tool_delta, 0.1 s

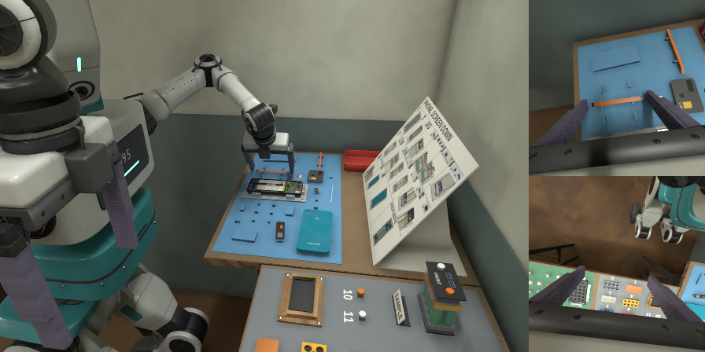R -192 283 282, 0 100 0, 14 0 99, 128. L 8 542 1022, 11 85 51, 98 0 -21, 120. Base. Camera 568, -2 49 87, 100 3 0

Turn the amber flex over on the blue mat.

R500500500 L499501500501520500500 B500500500
